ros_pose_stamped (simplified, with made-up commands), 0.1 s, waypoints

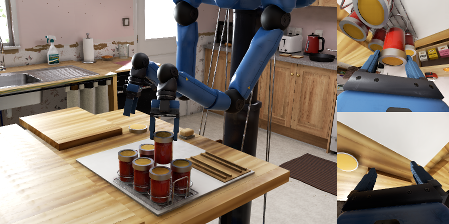R 400 -273 147, 27 -5 -96, 84 50 21, 94. L 611 84 184, 43 28 -86, -54 84 0, 69. Base. Camera 1599 868 669, -75 -58 -30, -62 79 1
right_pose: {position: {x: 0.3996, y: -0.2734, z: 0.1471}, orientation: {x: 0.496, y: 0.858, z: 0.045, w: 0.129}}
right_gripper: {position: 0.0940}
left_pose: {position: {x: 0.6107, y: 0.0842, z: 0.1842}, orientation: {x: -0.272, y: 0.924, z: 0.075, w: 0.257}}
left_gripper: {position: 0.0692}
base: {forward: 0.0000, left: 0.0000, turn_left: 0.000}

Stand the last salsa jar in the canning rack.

right_pose: {position: {x: 0.3997, y: -0.2733, z: 0.1473}, orientation: {x: 0.495, y: 0.857, z: 0.048, w: 0.133}}
left_pose: {position: {x: 0.6085, y: 0.0862, z: 0.1707}, orientation: {x: -0.274, y: 0.924, z: 0.076, w: 0.257}}
left_gripper: {position: 0.0510}
base: {forward: 0.0001, left: 0.0000, turn_left: 0.000}
